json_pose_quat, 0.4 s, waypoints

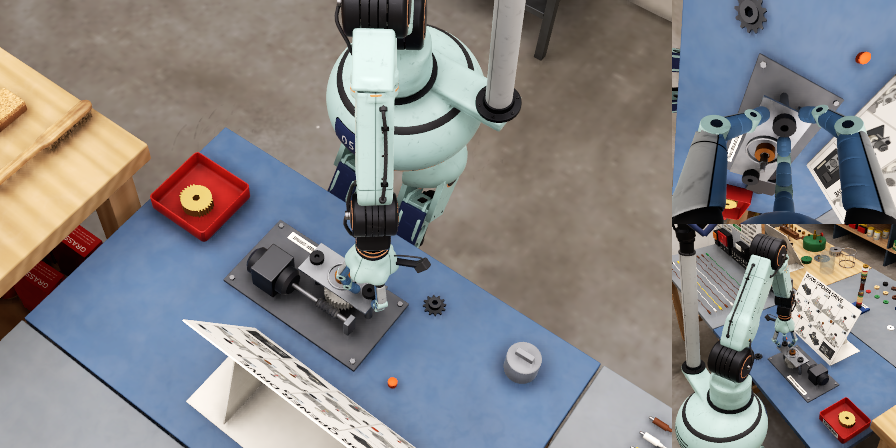R 344 224 109, 0 0 -100, 100 -5 0, 38, tips 0 -27 147, 24 14 147, -23 13 146. Base. Camera 1095 720 1711, -43 -33 -84, -60 80 0
{"arm": {"position": [0.344, 0.224, 0.109], "rotation": [0.001, -0.726, -0.688, -0.002], "gripper": 0.038, "thumb": [0.000, -0.027, 0.147], "index": [0.024, 0.014, 0.147], "middle": [-0.023, 0.013, 0.146]}, "base": [0.000, 0.000, 0.000]}

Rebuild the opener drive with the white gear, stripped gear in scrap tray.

{"arm": {"position": [0.345, 0.224, 0.109], "rotation": [-0.003, -0.329, -0.944, -0.002], "gripper": 0.037, "thumb": [0.000, -0.027, 0.146], "index": [0.023, 0.014, 0.147]}, "base": [-0.001, 0.000, 0.000]}
